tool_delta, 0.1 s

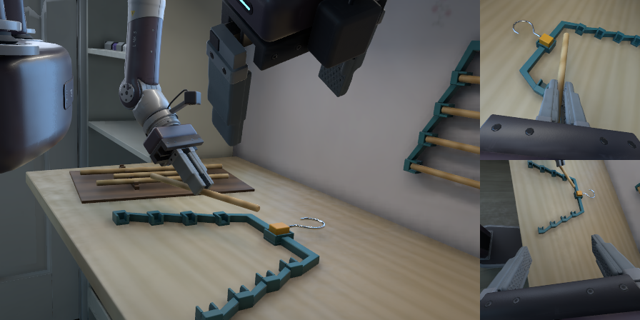R 37 35 372, -2 73 68, 82 -37 43, 94. L -53 240 811, 60 64 -48, -62 0 -78, 11. Base. Camera 315, 2 23 97, 100 -7 0

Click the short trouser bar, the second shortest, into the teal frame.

R500500500500500500500 L529526537485500513489 B500500500
